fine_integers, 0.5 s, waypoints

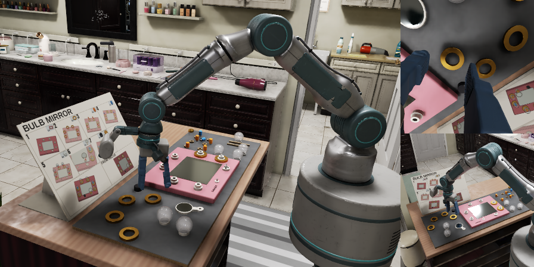R 429 523 72, 5 8 -100, 51 85 9, 62. Base. Camera -321 1061 609, 65 -67 -37, -70 -71 6
42947,52328,7240,8337,29990,1398,6234,0,0,0

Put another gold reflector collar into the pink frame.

42890,52187,2618,8336,29988,1394,6234,4,-24,0
